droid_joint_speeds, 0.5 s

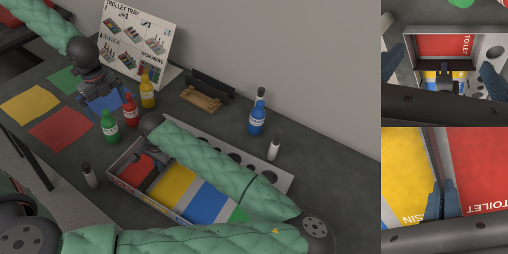R joints 79 48 -93 134 77 -88 82, 522 -122 44, 0 0 -100, -10 100 0, 3. L joints 121 43 -114 138 103 -61 -10, 506 64 222, 2 -21 -98, 99 -13 5, 110. Torso joints 614. Base. Camera 121 -577 922, 52 41 -75, 62 -79 0

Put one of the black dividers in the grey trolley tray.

[-0.03, 0.00, -0.02, -0.01, -0.04, 0.02, -0.01, 1.00, 0.00, 0.00, 0.00, -0.01, 0.00, 0.00, -0.01, 0.00, -0.001, 0.000, 0.000, 0.000]
